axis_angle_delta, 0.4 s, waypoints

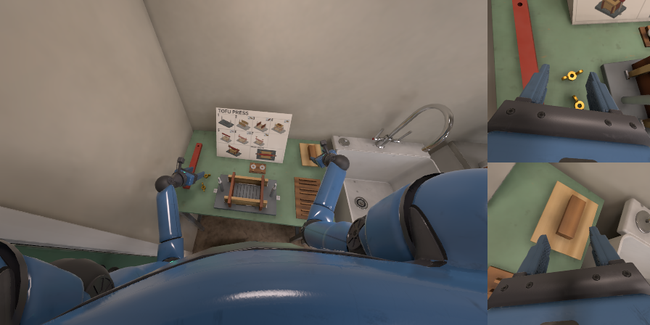R 551 -498 117, 67 -15 -73, 26 -87 42, 64. L 551 181 103, 60 -39 -70, -55 -84 0, 60. Base. Camera 99 -10 870, 53 -7 -85, -14 -99 0

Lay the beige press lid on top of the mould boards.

right position: 4.2 -1.6 -3.3; rotation: 0.67 -0.27 -0.69 36.2
left position: 0.0 0.0 0.0; rotation: -0.02 -0.04 -1.00 0.6
base: 0.0 0.0 0.0
